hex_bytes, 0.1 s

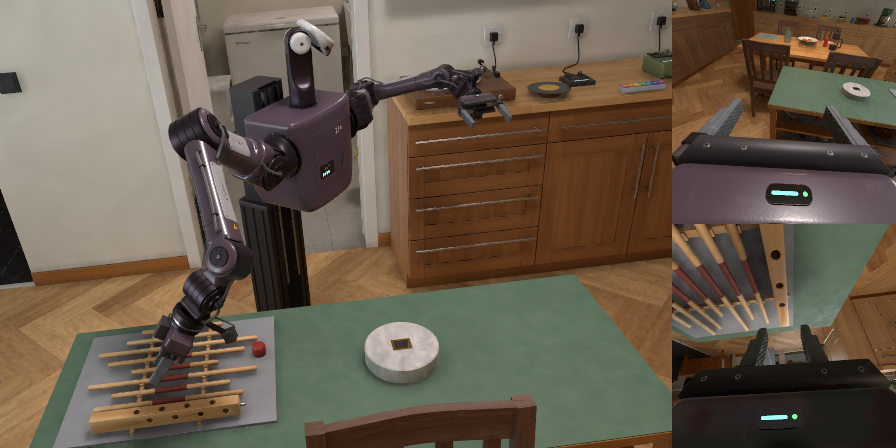R -412 817 932, -58 81 -10, 11 -5 -99, 44. L 423 651 1778, 23 23 -95, -97 0 -24, 110. Base. Camera 1732, -3 48 88, 100 7 0

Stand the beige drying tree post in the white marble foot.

7F280882A7FF7E280095C802802804800800800000800800800
